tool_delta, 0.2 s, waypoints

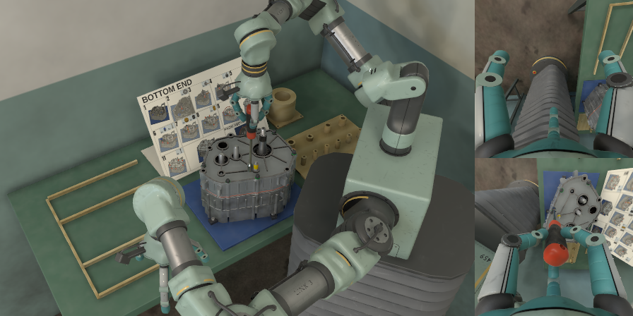R 41 890 1042, -1 100 0, -8 0 100, 25, tips 0 -19 146, 19 10 146, -19 10 146. L -140 983 646, 0 100 1, -85 0 52, 142, tips 0 82 146, 71 -41 147, -71 -41 147. Base. Camera 1295, 0 70 71, 100 0 0

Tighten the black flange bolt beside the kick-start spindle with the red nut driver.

R488502504500500426485t500508497i484494493m516494493 L500500500t500500500i500500500m500500500 B500500500
